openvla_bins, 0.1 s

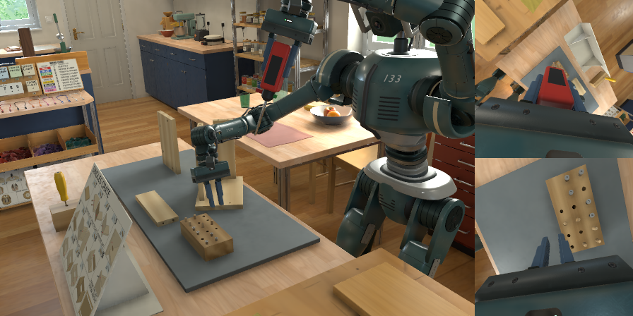R -65 137 1348, 19 98 8, -91 21 -35, 19. L 87 -202 992, -29 92 25, -90 -35 27, 42. Base. Camera 737, -5 -93 -37

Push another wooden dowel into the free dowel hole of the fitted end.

113 130 131 142 125 134 43 128 128 128 128 128 128 74 128 128 128
